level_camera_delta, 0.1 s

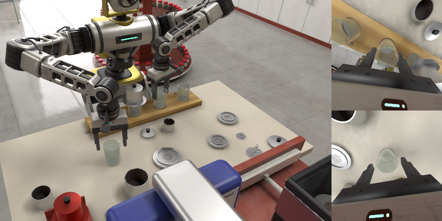R -152 656 719, 0 100 0, -96 0 -27, 76. L 5 648 1031, 0 100 0, -70 0 -72, 57. Base. Camera 737, 2 58 81, 100 -4 0

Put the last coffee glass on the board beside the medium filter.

R500516500500500500500 L499510500500500500490 B500500500
